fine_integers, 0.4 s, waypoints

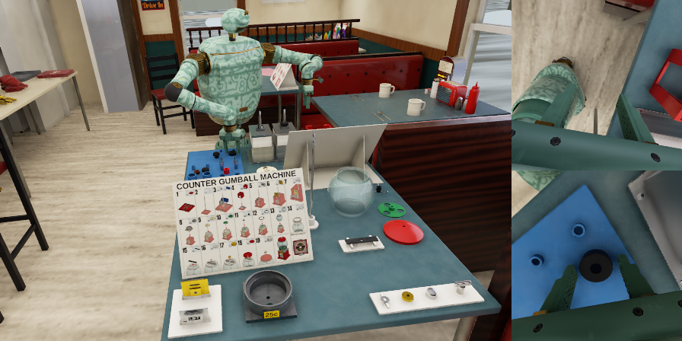R 373 -232 20, 0 1 -100, 78 63 1, 55. L 413 265 179, 0 0 -100, 87 -49 0, 56. Base. Camera 1827 -1095 778, -73 51 -46, 59 81 -4
37266,-23210,1959,-13583,-28302,-114,5545,41326,26512,17886,-27071,-15870,-51,5578,0,0,0

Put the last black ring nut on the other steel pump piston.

37225,-23209,1940,-13581,-28330,4,79,41321,26460,17898,-27116,-15773,-91,5578,0,2,1
